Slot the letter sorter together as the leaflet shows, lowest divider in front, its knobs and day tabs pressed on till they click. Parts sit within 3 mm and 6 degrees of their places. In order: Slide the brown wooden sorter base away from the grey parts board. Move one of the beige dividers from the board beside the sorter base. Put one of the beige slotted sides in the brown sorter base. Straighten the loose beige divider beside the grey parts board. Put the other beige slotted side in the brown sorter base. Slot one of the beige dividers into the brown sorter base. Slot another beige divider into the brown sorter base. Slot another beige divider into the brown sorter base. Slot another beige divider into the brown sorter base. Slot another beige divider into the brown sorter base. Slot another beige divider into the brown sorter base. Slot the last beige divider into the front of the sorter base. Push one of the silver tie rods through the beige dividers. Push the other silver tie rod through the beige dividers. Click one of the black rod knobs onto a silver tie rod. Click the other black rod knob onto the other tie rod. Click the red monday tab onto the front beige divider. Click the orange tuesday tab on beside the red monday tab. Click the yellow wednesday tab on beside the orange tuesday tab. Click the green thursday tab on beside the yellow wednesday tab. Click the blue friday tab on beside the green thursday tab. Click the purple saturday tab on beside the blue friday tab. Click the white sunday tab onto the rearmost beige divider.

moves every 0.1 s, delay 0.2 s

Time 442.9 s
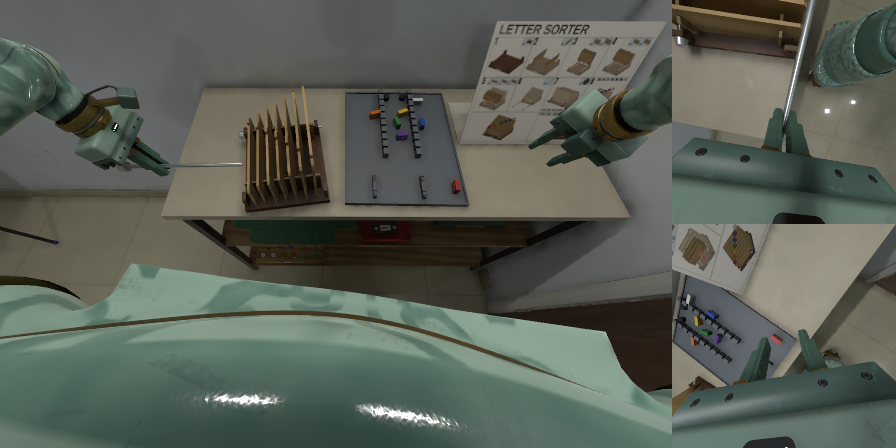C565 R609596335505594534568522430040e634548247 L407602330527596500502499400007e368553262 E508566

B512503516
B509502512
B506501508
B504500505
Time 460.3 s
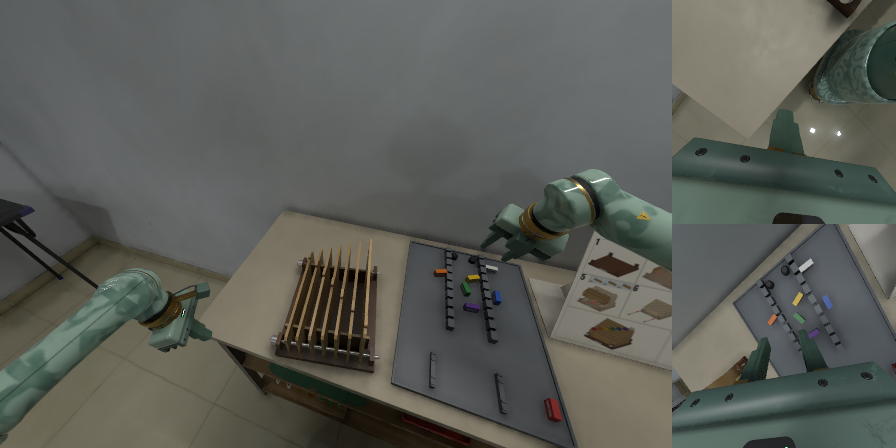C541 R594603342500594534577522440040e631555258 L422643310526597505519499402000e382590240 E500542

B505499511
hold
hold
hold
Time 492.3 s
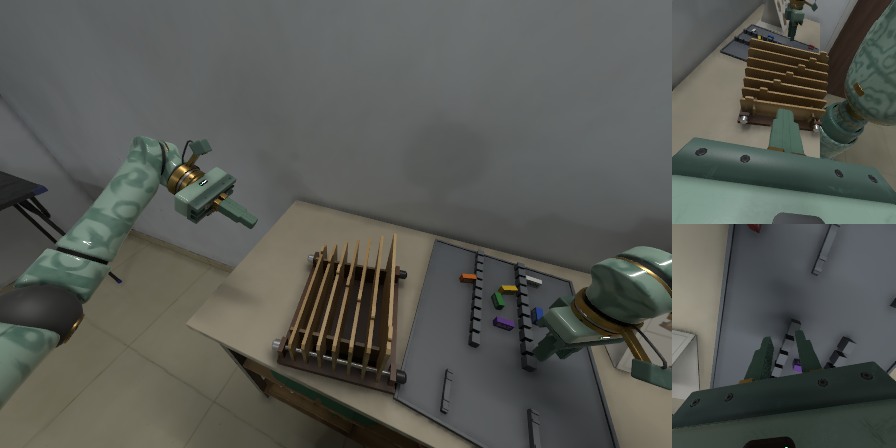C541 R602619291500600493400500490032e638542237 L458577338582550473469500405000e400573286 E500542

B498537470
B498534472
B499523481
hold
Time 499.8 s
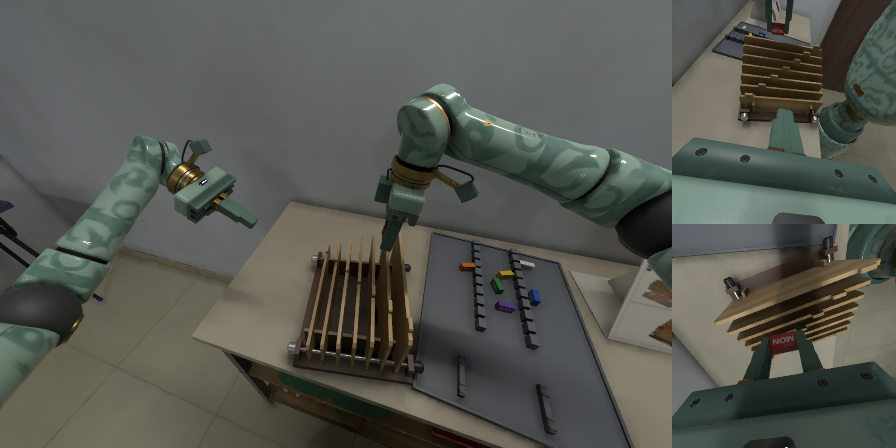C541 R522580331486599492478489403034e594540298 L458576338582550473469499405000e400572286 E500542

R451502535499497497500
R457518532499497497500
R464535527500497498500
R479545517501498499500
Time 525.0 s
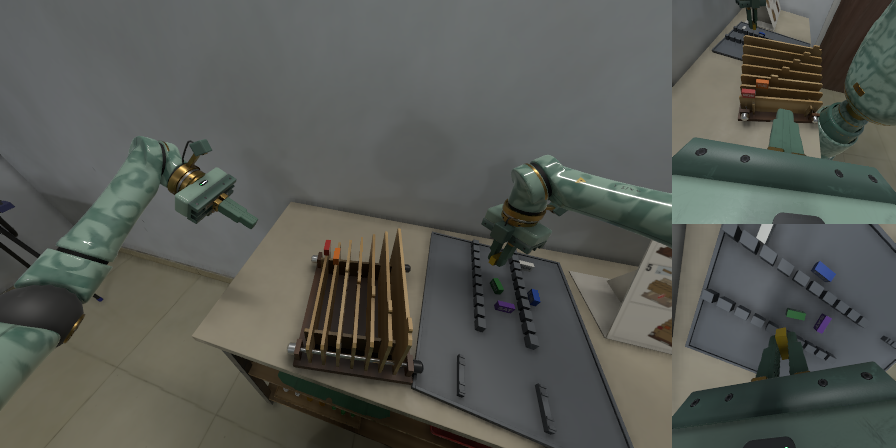C541 R596609341508599493543490411012e619542279 L458577339582550473469499405000e400573286 E500542

R446469493495468491500
R445471493497469492500
R444473493498472493500e463479522
R442475493499475493500e459481521
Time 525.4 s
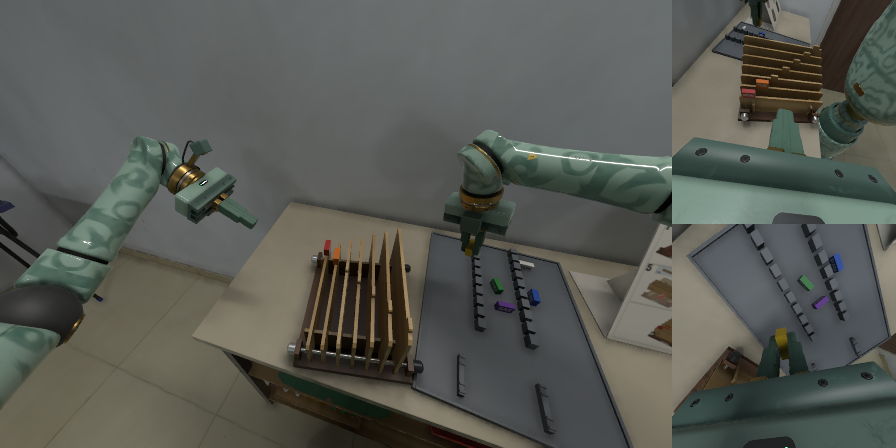C541 R574596338524597493577476441012e609532289 L458577339582550473469499405000e400573286 E500542

R441480494500478494500e455484520
R440485494500482495500
R438491493500487496500
R438496492501492498500
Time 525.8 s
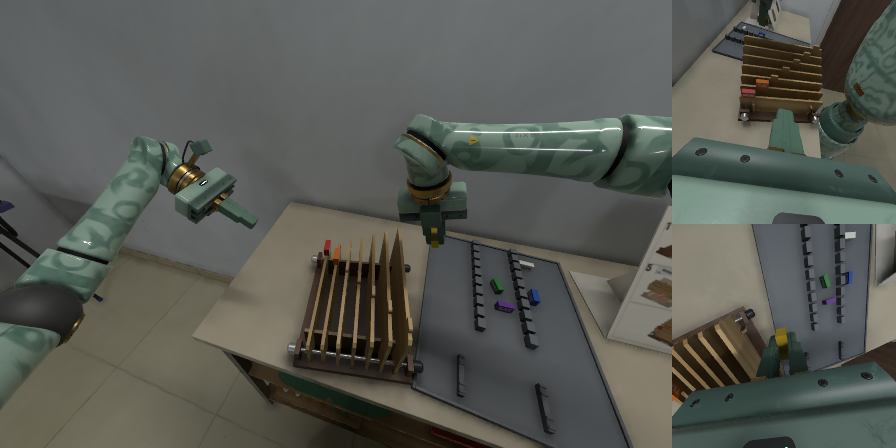C541 R550586336535594503590467473012e592523298 L458577339582550473469500405000e400573286 E500542

R437503492501496499500
R439509492e446512508
R447518493
R459525495
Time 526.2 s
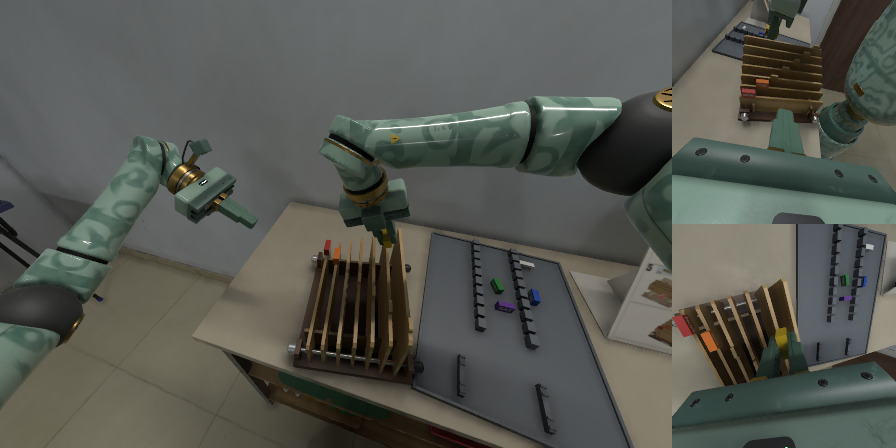C541 R524584333539592508592463485012e569521304 L458577338582550473469500405000e400573286 E500542

R477524497
R491518499
R499511500
R501504500500500501500
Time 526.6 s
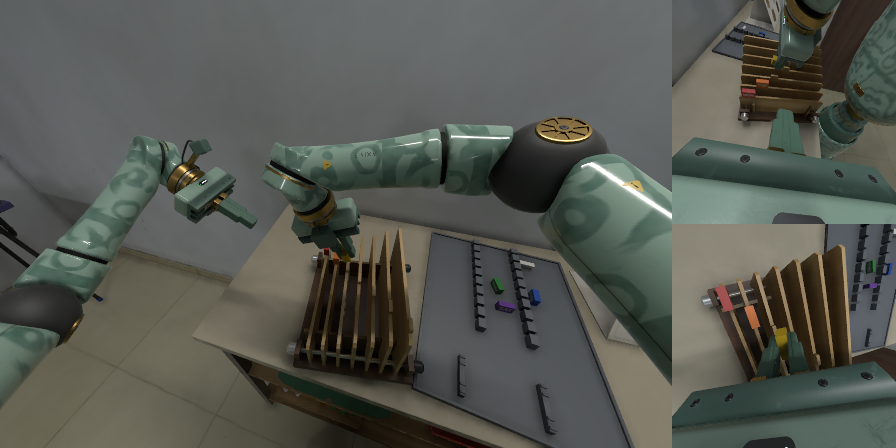C541 R506592330539592508592462486012e553528305 L458577338582550473469500405000e400572286 E500542

hold
hold
hold
hold
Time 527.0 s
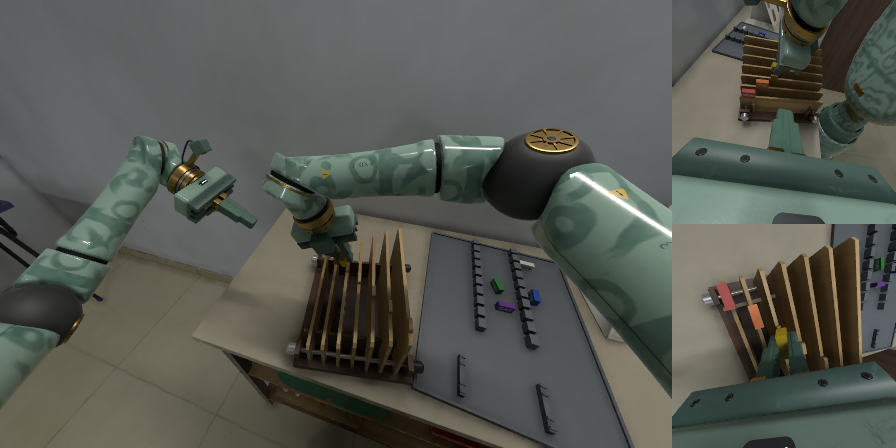C541 R506595330538592508592464486012e552530305 L458576338582550473469500405000e400572286 E500542

R500505499
R500510499
R500511499
R500510499
R500507499
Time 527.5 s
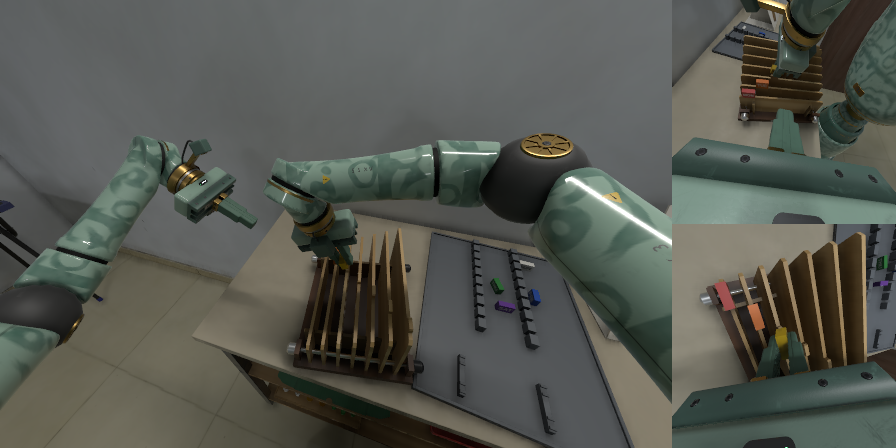C541 R506598330538592508592463485012e552531305 L458577338582550473469500405000e400573286 E500542

R501504500
R503502501
R505501501
R506500501
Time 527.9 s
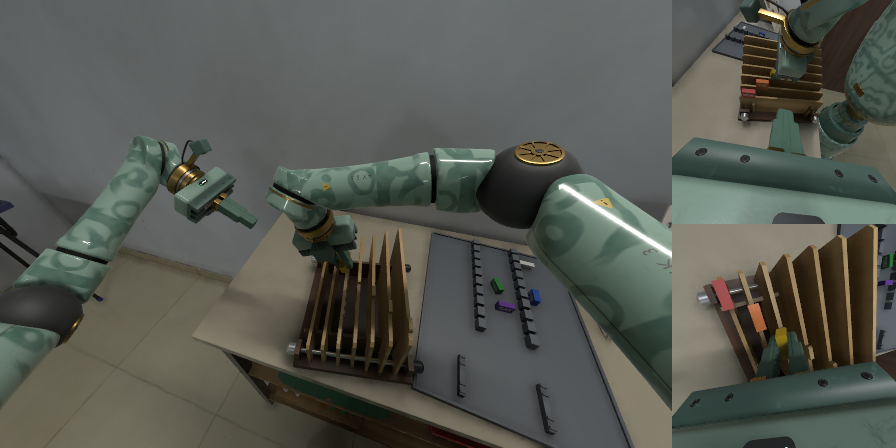C541 R506601330538592508592464486012e552533305 L458576338582550473469500405000e400573286 E500542

R507500502500500501500
R505501501500500507500
R504502500499500514500
R504503500497500518500e538519500
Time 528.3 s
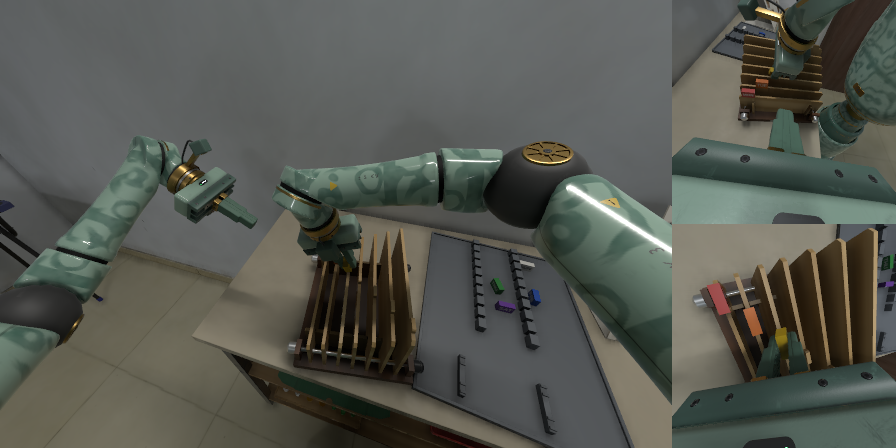C541 R508601331536593508593465486012e555533306 L458577338582550473469500405000e400573286 E500542

R503503500496500519500
R502504500495500518500
R501504499494500515500
R498503499496499509500
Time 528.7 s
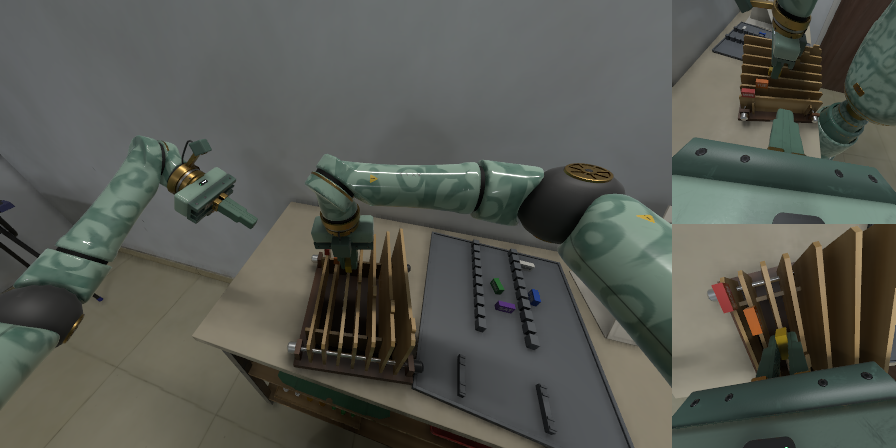C541 R508602331511599504598490486012e568540306 L458577338582550473469500405000e400573286 E500542

R496502498
hold
hold
hold
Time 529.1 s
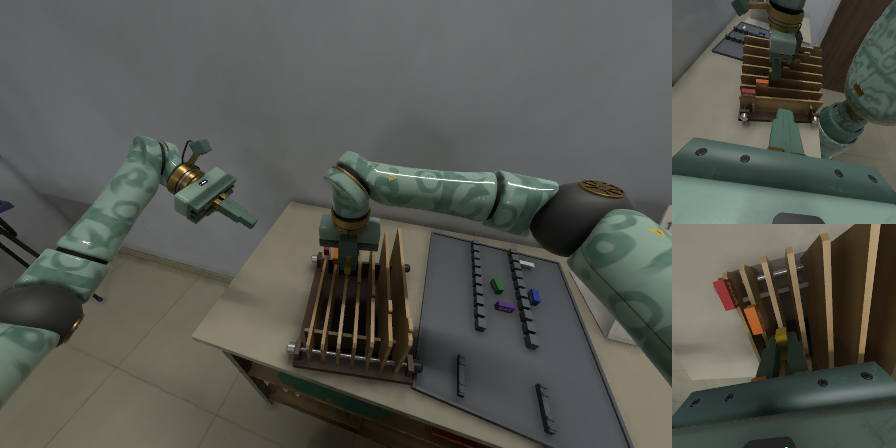C541 R507603331500600500599500487012e574545305 L458577338582550473469499405000e400573286 E500542

R500503499
R500507499
R500509499
R500512499
hold
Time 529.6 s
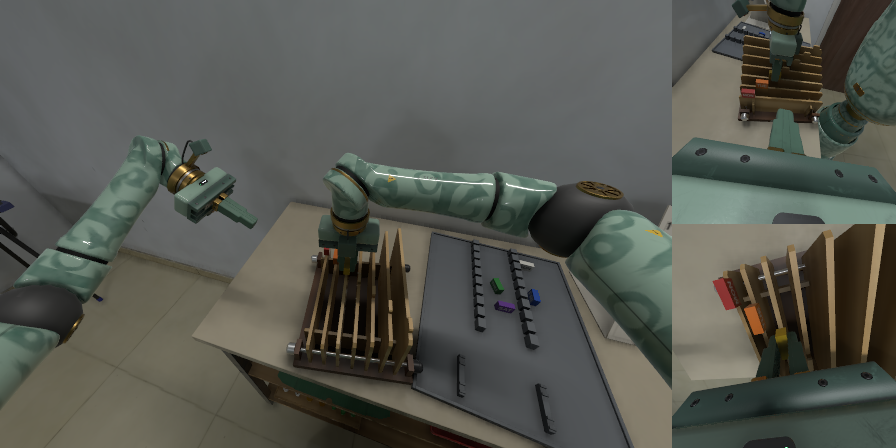C541 R507604331500600500599500487012e574545305 L458577339582550473469500405000e400573286 E500542

R501512499499500500500
hold
hold
R500508499
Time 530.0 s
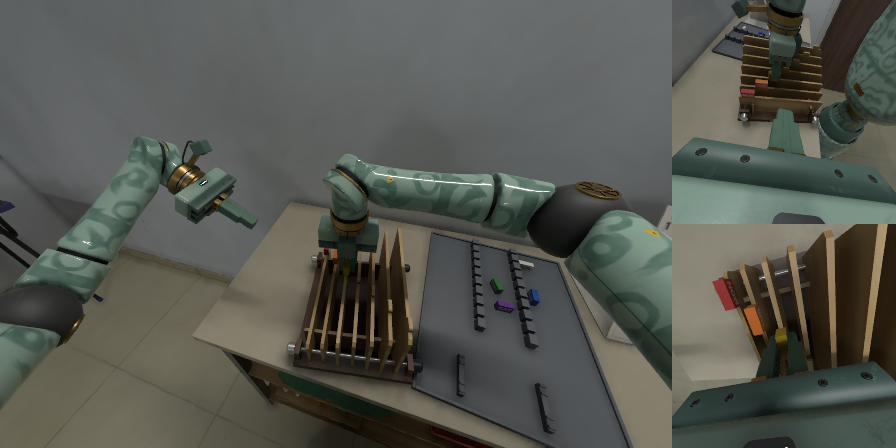C541 R507604331500600500599500487012e574545305 L458577339582550473469500405000e400573286 E500542

R500504499
R500501499
R501498499
R500497499
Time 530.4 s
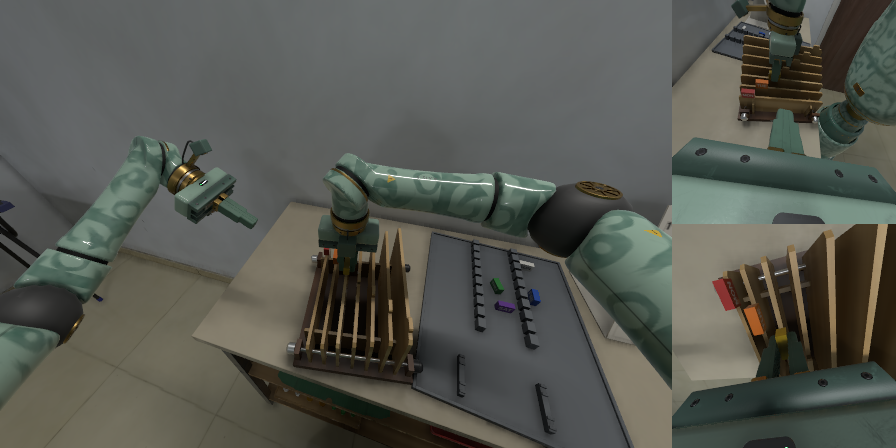C541 R507604331500600500599500487012e574545305 L458577338582550473469500405000e400573286 E500542

R500497499
hold
hold
hold
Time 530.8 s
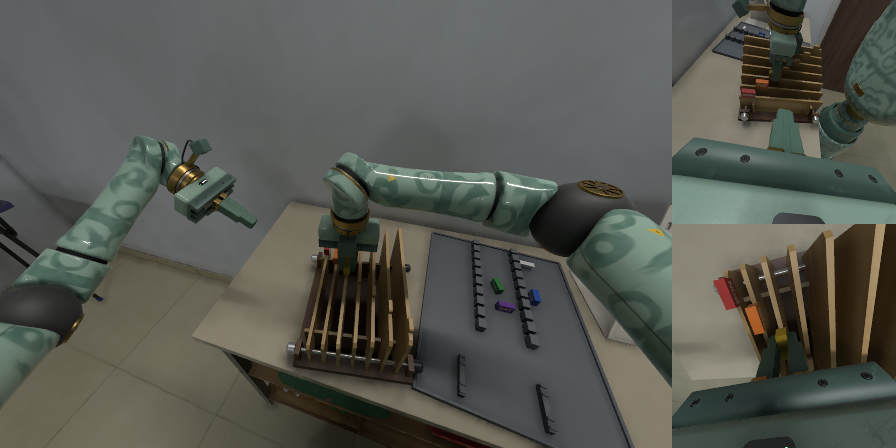C541 R507603331500600500599500487012e574545305 L458576338582550473469500405000e400572286 E500542

R500499499500500500510
hold
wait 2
R500497500
R500490500
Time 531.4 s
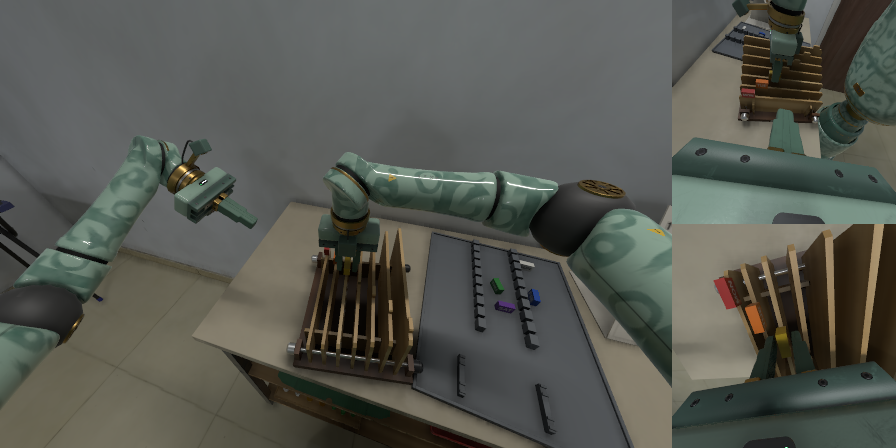C541 R507603331500600500599500487022e574545305 L458577338582550473469500405000e400573286 E500542

R502480499500501500500
R507468499500503500500
R520463500500509500500e517482497
R539468501500517500500e533487492
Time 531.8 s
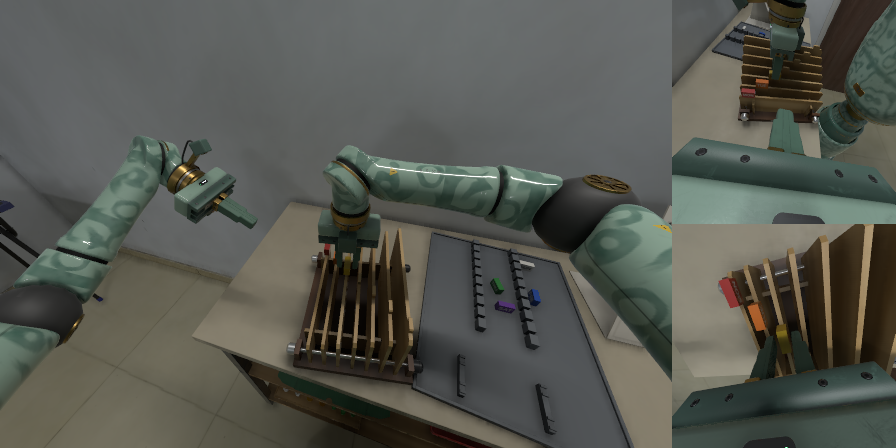C541 R507599331500600500599500487022e574542305 L458577338582550473469500405000e400573286 E500542

R554479502500524500500e545493486
R561488502500527500500e548498482
R563496502499528500500
R563502502499528499500
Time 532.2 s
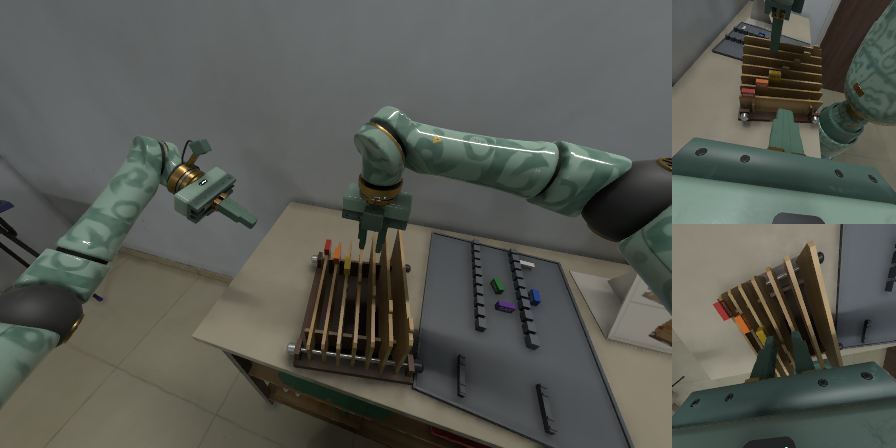C541 R521587332499600500594501466022e587536301 L458577338582550473469500405000e400573286 E500542

R563506502499528499529
R562509502500528499500
R562513502500528500500
R560518502500527500500
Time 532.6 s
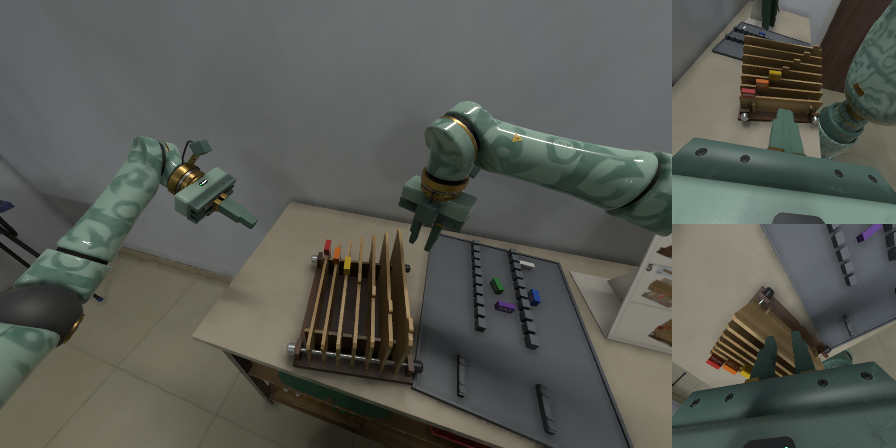C541 R547587333500600500573500432024e606538292 L458577338582550473469500405000e400573286 E500542

R558522503500525499500
R557525503500525499500
R556528502500525499500
R555530502500525500500
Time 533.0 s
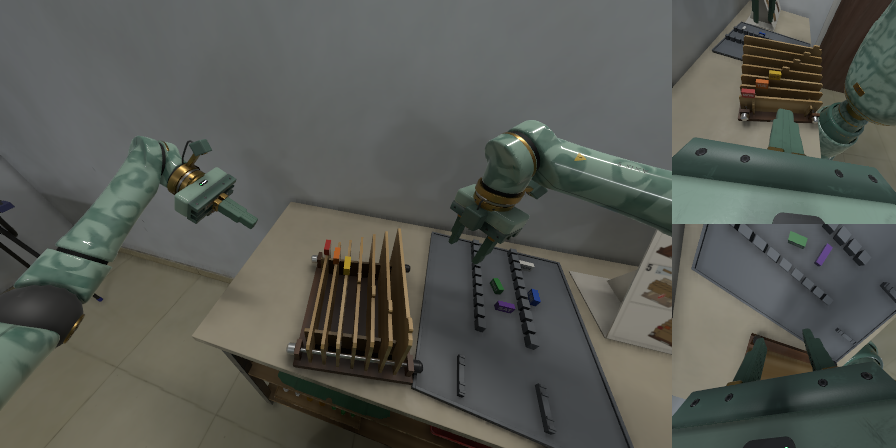C541 R572594334500600500541500409051e619542279 L458577339582550473469500405000e400573286 E500542

R551530502500522500500
R544530502500519500500
R532527502500514499500
R518521501500509499500
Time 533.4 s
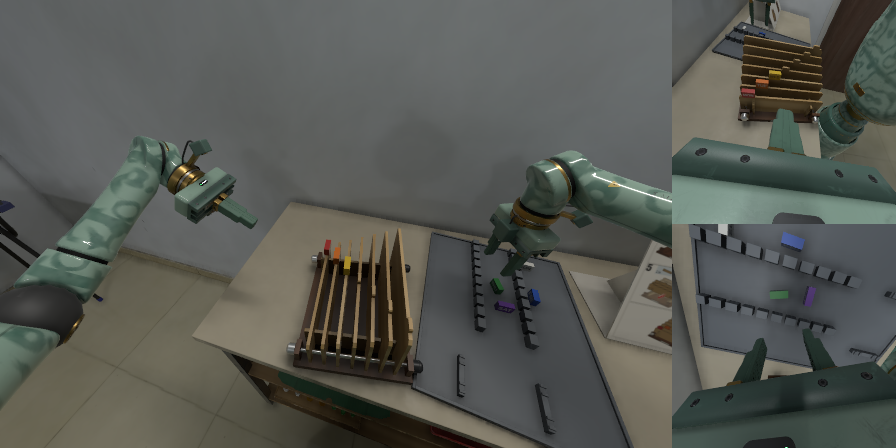C541 R595606335500600499507499400051e626546270 L458577339582550473469500405000e400573286 E500542

R507513500
R501505500
hold
hold
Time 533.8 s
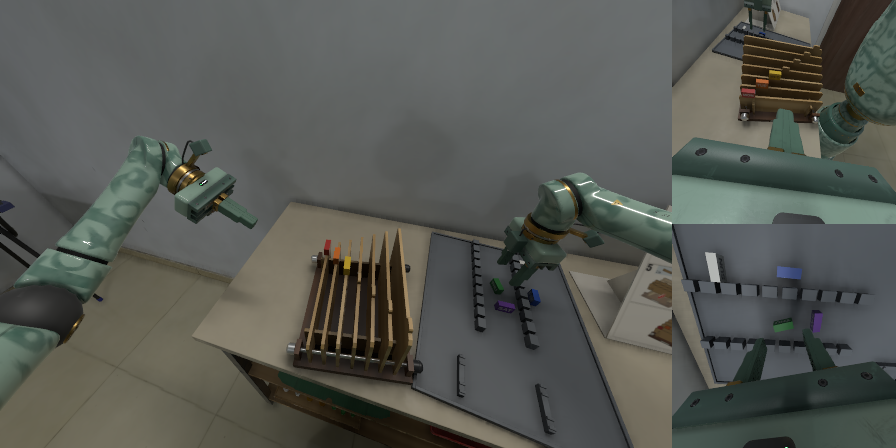C541 R604615335500600499493499400051e627550268 L458577338582550473469500405000e400573286 E500542

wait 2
R500505499501500500500
R500511499
R500518499
R500522500
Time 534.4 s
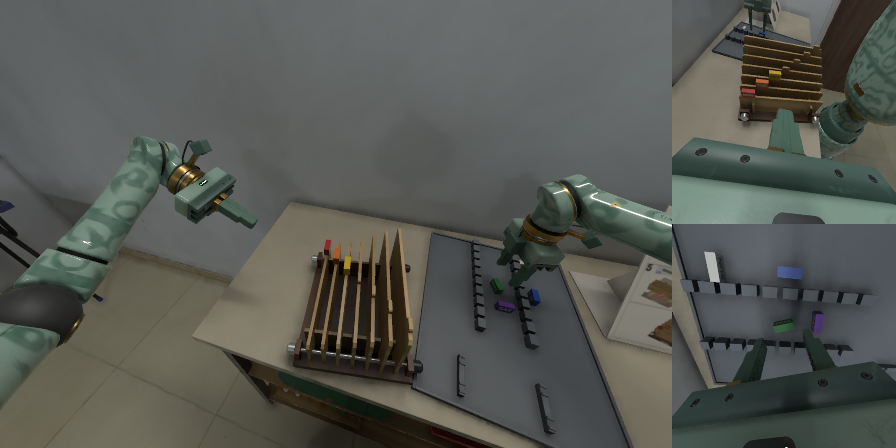C541 R604616335500600499493499400051e627550268 L458577339582550473469500405000e400573286 E500542

R500523500
R500520500
R500516500
R499512499
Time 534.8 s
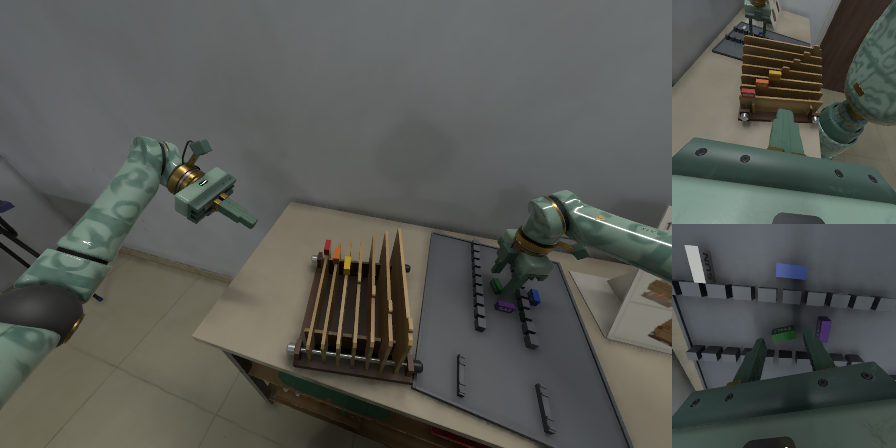C541 R604625335500600499493499400051e626554268 L458577338582550473469500405000e400573286 E500542

R500507499
hold
hold
R500499500500500500460
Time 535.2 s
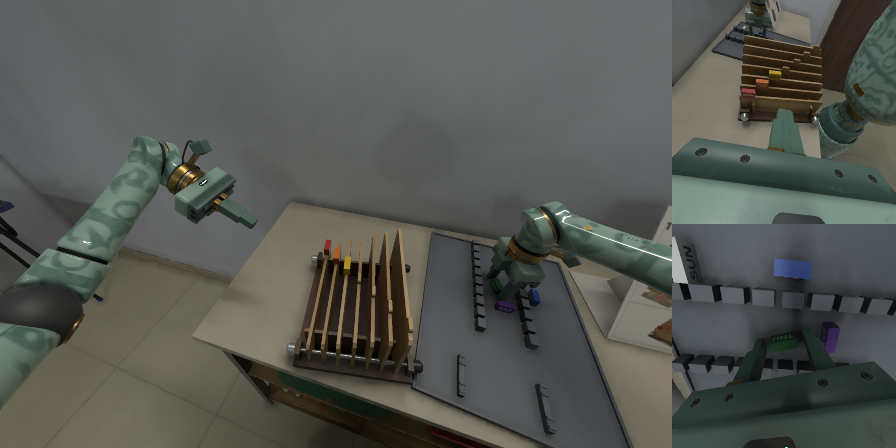C541 R604631335500600500493500400051e625556269 L458577338582550473469500405000e400573286 E500542

R500499500500500500460
R500499500500500500460
R500499499501500500490
R500499499501500500490
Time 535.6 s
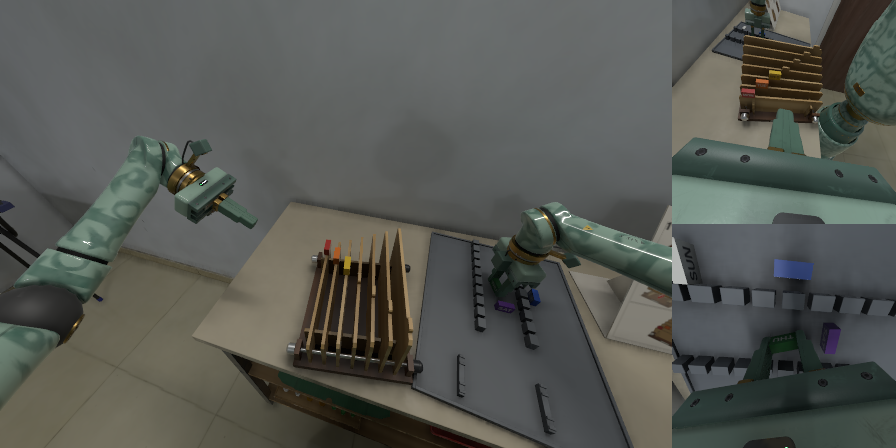C541 R604631335500600500493500400033e625556269 L458577339582550473469500405000e400573286 E500542

R500499499500500500490
hold
hold
R500500500
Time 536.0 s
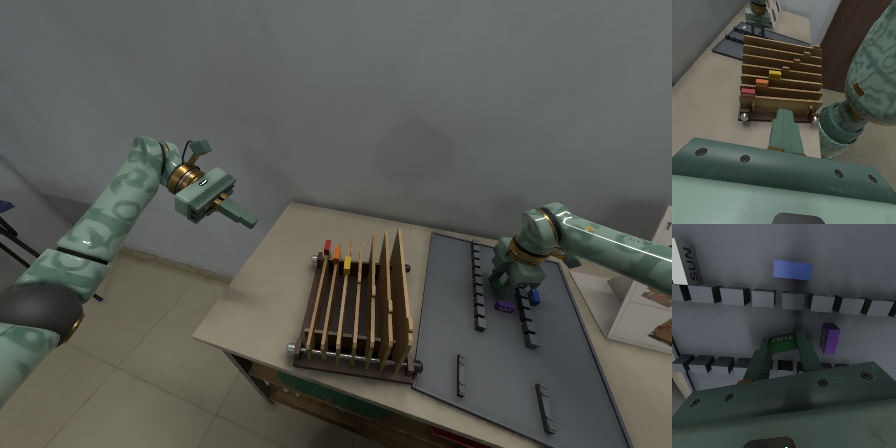C541 R604630335500600500493500400034e625556269 L458577339582550473469500405000e400573286 E500542

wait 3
R500493499
R499484499
R493472499
R483462497499500498500
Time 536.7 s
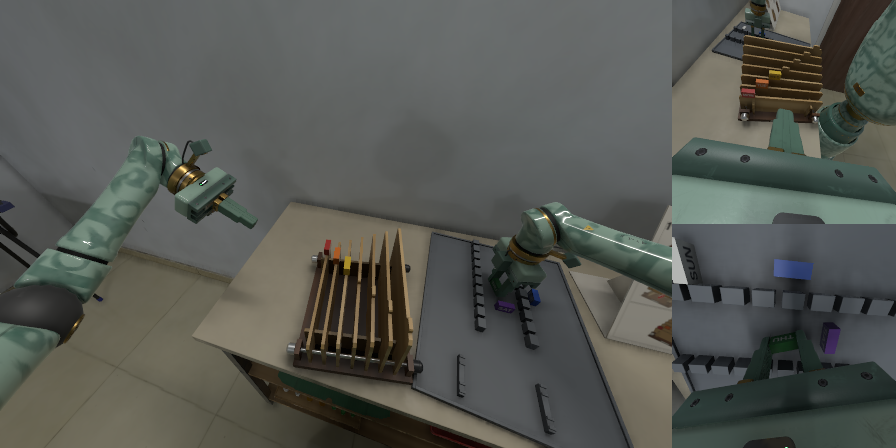C541 R604630335500600500493500400034e625556269 L458577338582550473469500405000e400573286 E500542

R470457495498501496500
R459457493497501495500
R453461493497501495500
R449463492496500495500
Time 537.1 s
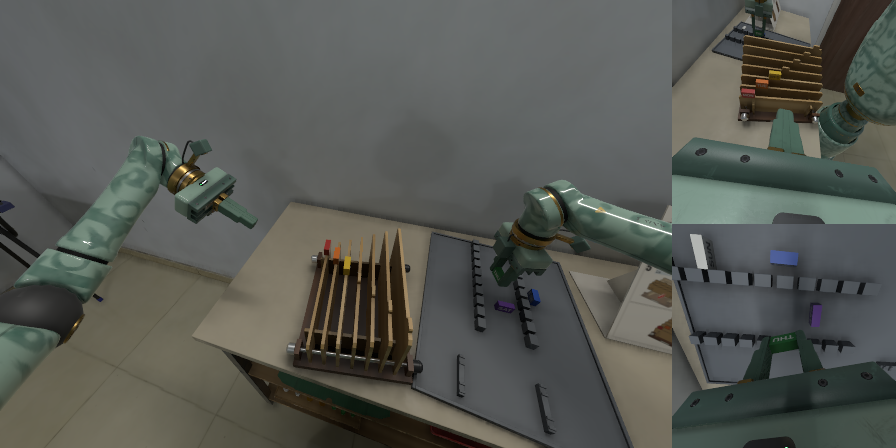C541 R598616334503600499492500400034e626550270 L458577339582550473469500405000e400573286 E500542

R448465492496500494500e477488530
R446466492497501494500
R445469492497501494500
R445472491496501494500
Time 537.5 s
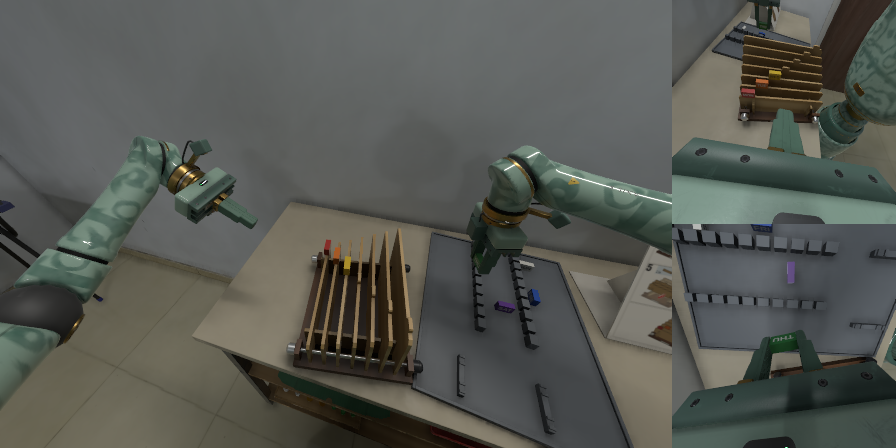C541 R577600331511599495492496400034e619544280 L458577338582550473469500405000e400573286 E500542

R444476491496501494500
R442479491497501494500
R441484491497501494500
R441489491497501493500
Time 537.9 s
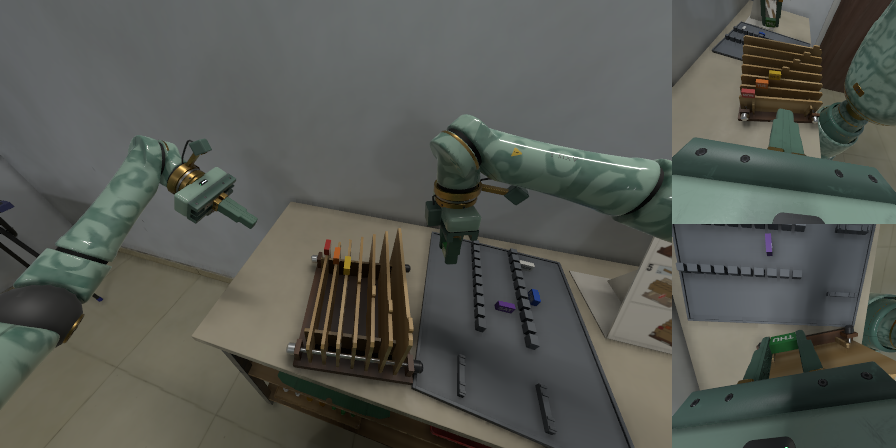C541 R554588328519598490489492401034e603537293 L458576338582550473469500405000e400572286 E500542

R439494491497501493500e436483519
R440499491497501494500e437487513
R447508492497501495500
R459517494498501496500
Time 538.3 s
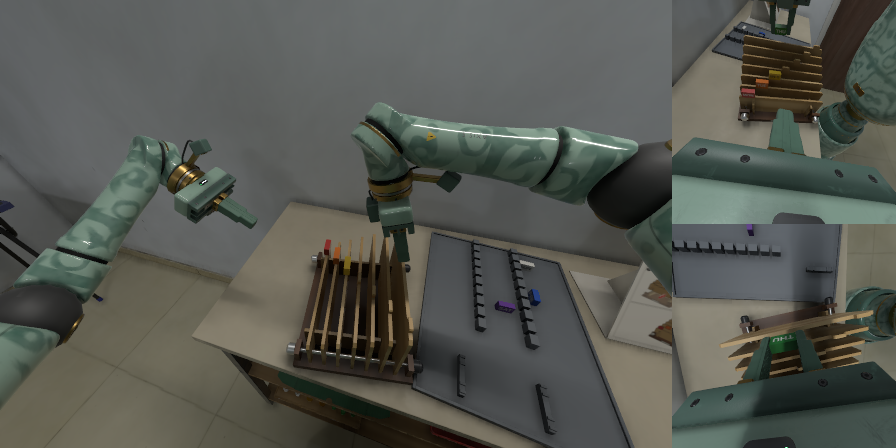C541 R529584325529594485487488402034e579531303 L458577338582550473469499405000e400572286 E500542

R477520497
R491517499
R499510500
hold
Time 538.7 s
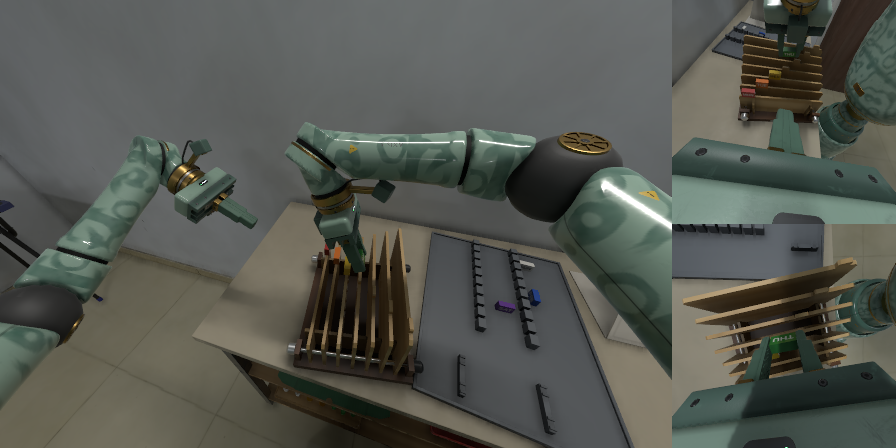C541 R512589322535592481485486402034e560532306 L458577338582550473469499405000e400573286 E500542

R500500499
hold
hold
hold
